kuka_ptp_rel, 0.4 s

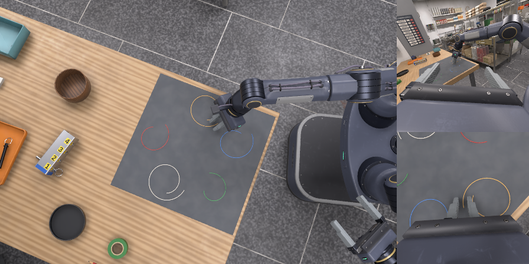R joints -37 65 -47 41 33 61 155, 706 35 17, 42 26 -87, 52 -85 0, 20. L joints 27 -20 -21 120 64 87 47, 321 282 194, 67 -74 -7, -72 -63 -31, 110. Torso joints 335. Base. Camera 736 292 1108, 2 -20 -98, -99 -11 0

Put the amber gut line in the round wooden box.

R: PTP_REL {A1 0.01, A2 -0.04, A3 -0.02, A4 -0.11, A5 -0.03, A6 0.14, A7 0.04}
R: GRIP(0.0)
